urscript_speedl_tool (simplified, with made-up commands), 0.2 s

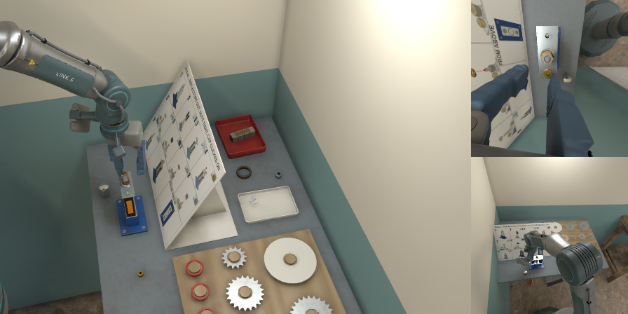R -247 996 878, 0 100 -1, -100 0 3, 38. Base. Camera 1145, 3 73 68, 100 -4 0

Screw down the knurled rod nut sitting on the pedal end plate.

speedl(in_tool([0.100, -0.008, -0.001, -0.01, 0.01, 0.00]), a=5)
rq_move(148)
set_base([0.001, 0.001, 0.00])
